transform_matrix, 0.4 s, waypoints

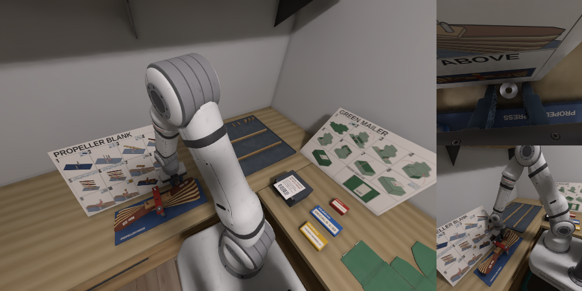R 428 154 13, 5 0 -100, 5 -100 0, 31. Base. Camera -2 117 660, 64 -28 -71, -40 -92 0
matrix: 0.997 0.052 0.051 0.428 0.052 -0.999 0.002 0.154 0.051 0.001 -0.999 0.013; gripper: 0.031
base: 0.000 0.000 0.000

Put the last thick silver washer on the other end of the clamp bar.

matrix: 0.997 0.052 0.051 0.428 0.052 -0.999 0.001 0.154 0.051 0.002 -0.999 0.012; gripper: 0.000
